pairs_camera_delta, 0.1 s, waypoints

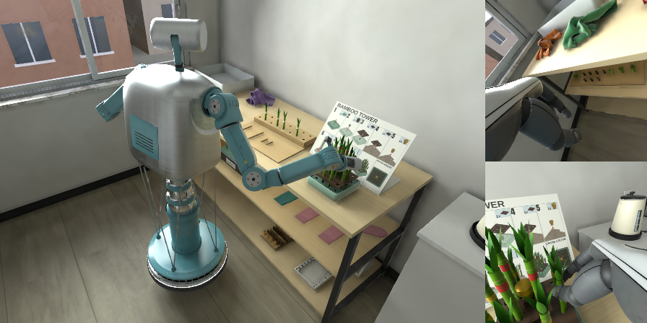R 435 20 1256, 9 19 98, 99 8 -11, 1, tips 16 35 124, 16 58 125, 6 45 62. L -500 -326 1880, -2 82 57, -6 57 -82, 12, tips 15 -27 124, 15 -67 125, 6 -43 74. Base. Camera 879, 2 -82 -57

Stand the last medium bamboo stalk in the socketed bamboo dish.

R: position x=+0 y=+1 z=+1 rotation rx=+0.2 ry=+0.2 rz=-0.3 grip=+5 thumb thumb_x=+0 thumb_y=-4 thumb_z=+0 index index_x=+0 index_y=+4 index_z=+0 middle middle_x=+0 middle_y=-1 middle_z=+1 | L: position x=+0 y=+0 z=+0 grip=+1 thumb thumb_x=+0 thumb_y=+0 thumb_z=+0 index index_x=+0 index_y=+1 index_z=+0 middle middle_x=+0 middle_y=+0 middle_z=+0 | base forward=+0 left=+0 turn_left=+0.0
